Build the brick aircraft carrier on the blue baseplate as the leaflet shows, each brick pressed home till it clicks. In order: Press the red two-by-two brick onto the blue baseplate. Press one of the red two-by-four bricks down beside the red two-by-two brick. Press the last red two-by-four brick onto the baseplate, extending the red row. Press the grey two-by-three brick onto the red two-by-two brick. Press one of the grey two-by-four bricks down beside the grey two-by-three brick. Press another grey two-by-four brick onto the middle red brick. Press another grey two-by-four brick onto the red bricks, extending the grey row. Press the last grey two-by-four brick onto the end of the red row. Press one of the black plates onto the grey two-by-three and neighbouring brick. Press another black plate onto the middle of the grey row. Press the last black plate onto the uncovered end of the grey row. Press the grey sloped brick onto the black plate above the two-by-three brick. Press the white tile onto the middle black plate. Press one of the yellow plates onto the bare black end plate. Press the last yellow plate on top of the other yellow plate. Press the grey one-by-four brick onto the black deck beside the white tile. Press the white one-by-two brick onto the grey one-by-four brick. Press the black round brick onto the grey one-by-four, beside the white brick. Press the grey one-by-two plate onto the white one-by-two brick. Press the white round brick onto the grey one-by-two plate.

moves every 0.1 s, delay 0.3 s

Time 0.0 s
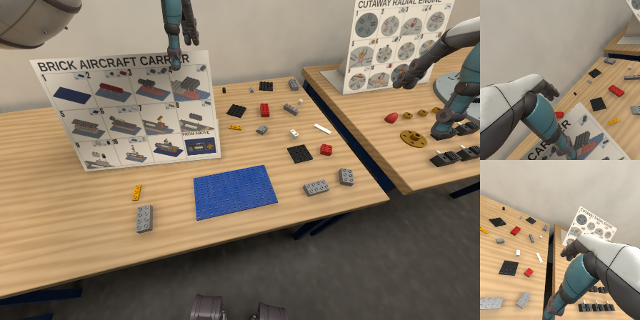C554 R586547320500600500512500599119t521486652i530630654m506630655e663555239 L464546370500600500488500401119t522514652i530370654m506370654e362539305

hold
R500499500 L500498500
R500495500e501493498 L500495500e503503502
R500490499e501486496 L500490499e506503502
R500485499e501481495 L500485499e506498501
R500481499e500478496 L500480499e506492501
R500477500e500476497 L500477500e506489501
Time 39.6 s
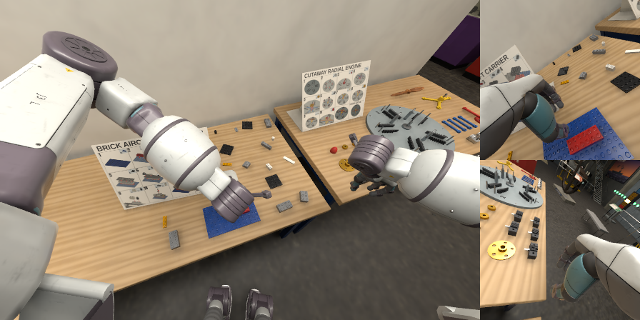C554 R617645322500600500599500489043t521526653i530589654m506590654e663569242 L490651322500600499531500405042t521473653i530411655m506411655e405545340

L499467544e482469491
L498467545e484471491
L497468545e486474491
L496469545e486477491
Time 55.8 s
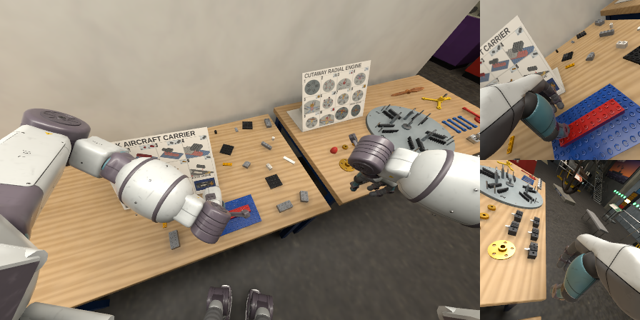C554 R617645322500600500599500489043t521526653i530589654m506590654e663569242 L477668310500600499531499405037t522471653i530414655m506414654e383577322

R478497503 L496483509500512500500t500510500i500490500m500490500
R468500504e490510524 L494484512500515500500t500512500i500489500m500489500
R460504504500500500500e488502536 L492487514500518500500t500512500i500489500m500489500e467475484
R454506506e486494547 L491488516500519499500t500510500i500490500m500490500e461478476
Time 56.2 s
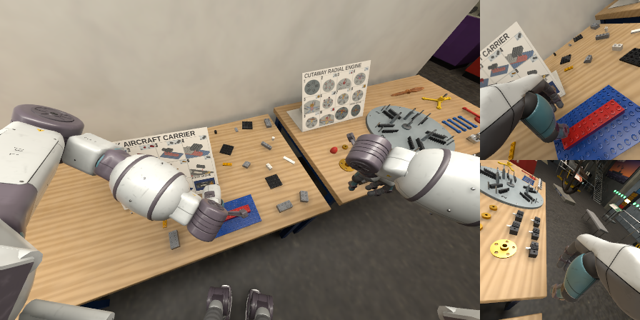C554 R612644323500600501599500489043t521526653i530589654m506590654e662571246 L476663312500600500521500402048t521476653i530407655m506407654e379571322

R451509506e481494552 L489490515499519499500e458484469
R451513506e477499550 L488491513500519499500e461483467
R454518505e474502547 L487493509500519499500e463483466
R458524504e473498546 L487494505500519499500t500501500e465487463
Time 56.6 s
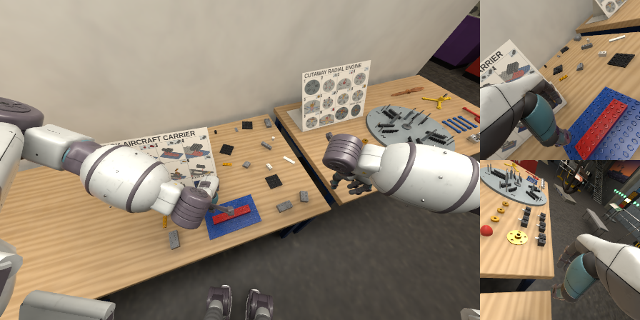C554 R593646325500600501599500489043t521526653i530589654m506590654e655570264 L472658318500600499494499400073t521488653i530395655m506395654e365562313

R466528503499501501500e475494542 L486495502500519499500e467488463
R477528503e479491534 L485496500500519499500e470489463
R487526502e484490525 L487497500500517499500e475491465
R495520501e489489517 L490497501500513499500e482492473
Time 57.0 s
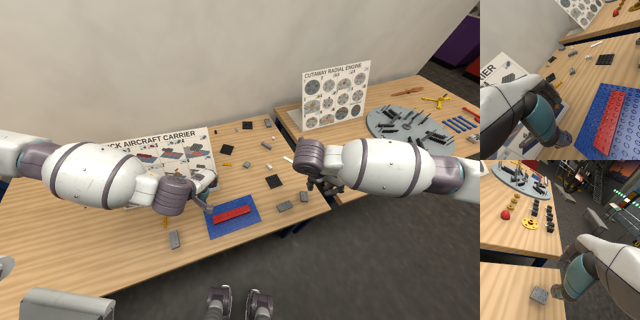C554 R575656327500600501599500488043t521526653i530589654m506590654e644570284 L467655321500600500466500406075t521490653i530395655m506394654e351555299

R499513500e494491510 L493498501500509500500
Re498496504 L497500500499504500500
R500502500
L500500501
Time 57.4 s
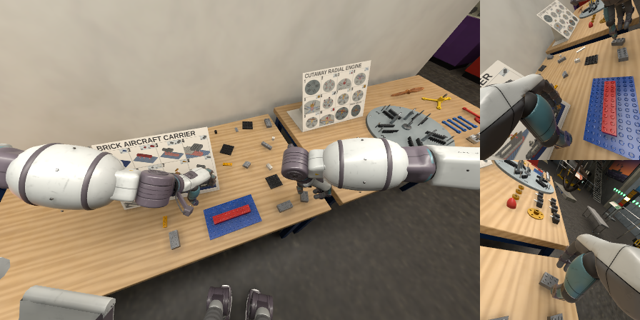C554 R572665328500600501599500488043t521526653i530589654m506590654e638566292 L463654321500600501448500415075t521490653i530395655m506394654e343552288

L499501500500500500500
R500502500 L498500500500502500500
R500506500 L496500501500506500500
R501510500 L494500502500508500500
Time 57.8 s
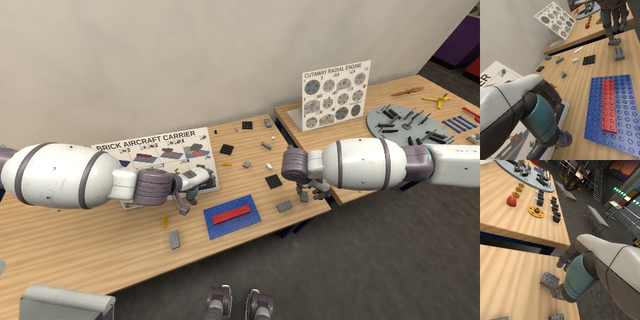C554 R571666328500600501599500488043t521526653i530589654m506590654e638566292 L462654321500600500447500415075t521490653i530395655m506394654e343551288

R501512500 L494500503499509500500
R501513500 L494499502499509500500e493496488
R500516500 L494499503500509499500e493498486
R500516500t500504500i500497500m500497500 L493499503500511499500e493495488
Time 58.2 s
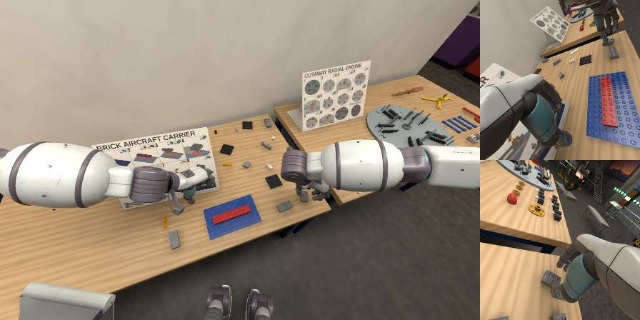C554 R572669328500600500599500488043t521526653i530589654m506590654e638567292 L460654322500600500438500422075t521490653i530395655m506394654e341549285

R500512500t500506500i500496500m500495500 L491499506500515500500e494493490
R500507500i500496500 L489499507500518500500e494495488
R500503501t500505500i500496500m500495500 L489500508500518500500e495496490
Rt500504500i500496500m500495500 L490502506500518500500e498497495
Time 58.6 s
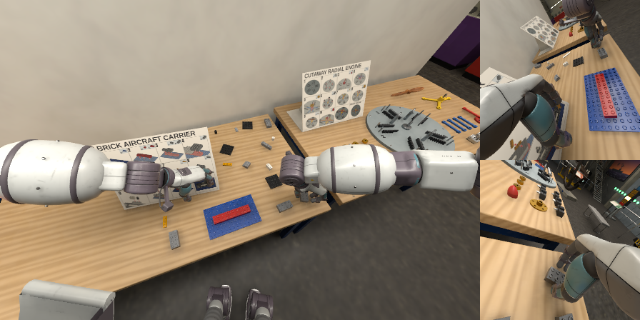C554 R572675328500600500599500488038t522529653i530587654m506588654e636571293 L457654323500600500425500434075t521490653i530395655m506394654e338547279

Rt500504500i500496500m500495500 L492502506500519500500e500496500
Rt500499500i500495500m499500500 L495502505500515500500e501497503
Rt500505498i500498499m500499499
Rt501516496i500492498m500496498 L500501500499502500500
